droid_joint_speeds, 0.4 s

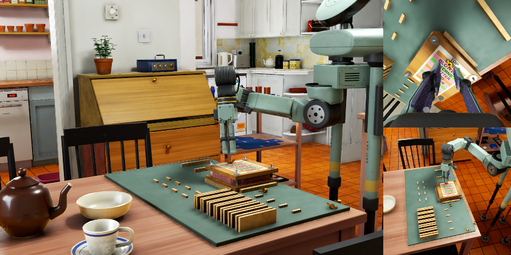R joints 52 93 -67 122 -71 98 -81, 597 99 869, -2 17 -98, -41 -90 -15, 27. Torso joints 545. Base. Camera 946 1600 1199, -14 -98 -16, -99 15 -2

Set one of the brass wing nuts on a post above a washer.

[-0.11, 0.30, -0.18, 0.00, 0.00, -0.01, -0.39, 0.77, 0.001, 0.000, 0.000, 0.000]
